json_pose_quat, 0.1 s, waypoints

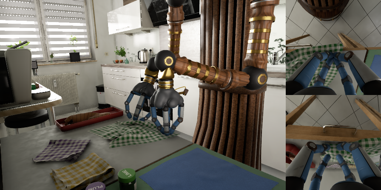R 502 -128 788, 51 3 -86, 56 75 35, 36, tips 0 -28 179, 28 0 179, 0 28 178, -28 0 179. L 490 81 779, 0 0 -100, -68 74 0, 5, tips 0 12 179, 12 0 179, 0 -13 179, -12 0 179. Base. Camera 1007 630 1100, -58 -79 -22, -80 60 -5
{"right": {"position": [0.502, -0.128, 0.788], "rotation": [0.241, 0.337, 0.904, 0.104], "gripper": 0.036, "thumb": [0.000, -0.028, 0.179], "index": [0.028, 0.000, 0.179], "middle": [0.000, 0.028, 0.178], "ring": [-0.028, 0.000, 0.179]}, "left": {"position": [0.490, 0.081, 0.779], "rotation": [0.001, -0.363, 0.932, 0.002], "gripper": 0.005, "thumb": [0.000, 0.012, 0.179], "index": [0.012, 0.000, 0.179], "middle": [0.000, -0.013, 0.179], "ring": [-0.012, 0.000, 0.179]}, "base": [0.000, 0.000, 0.000]}

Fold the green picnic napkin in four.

{"right": {"position": [0.491, -0.112, 0.780], "rotation": [0.240, 0.368, 0.893, 0.099], "gripper": 0.051, "thumb": [0.000, -0.042, 0.184], "index": [0.035, -0.002, 0.182]}, "left": {"position": [0.484, 0.100, 0.777], "rotation": [0.000, -0.376, 0.926, 0.000], "gripper": 0.003, "index": [0.010, 0.000, 0.179], "middle": [0.000, -0.011, 0.179], "ring": [-0.010, 0.001, 0.178]}}
